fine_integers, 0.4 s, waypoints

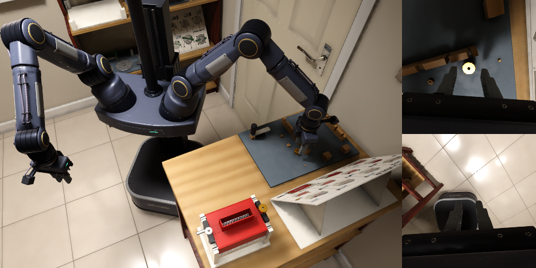R 504 -149 112, 0 0 -100, 5 -100 0, 24. L 166 668 57, 0 0 -100, 98 21 0, 42. Base. Camera 875 444 969, -60 -15 -79, -21 98 -3
50362,-14868,11174,31384,746,18,2357,16574,66805,5738,19698,24460,9,4227,0,0,0

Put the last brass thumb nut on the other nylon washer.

50344,-14857,11182,31384,747,20,2357,16583,66757,2692,19736,24475,37,4227,1,0,1
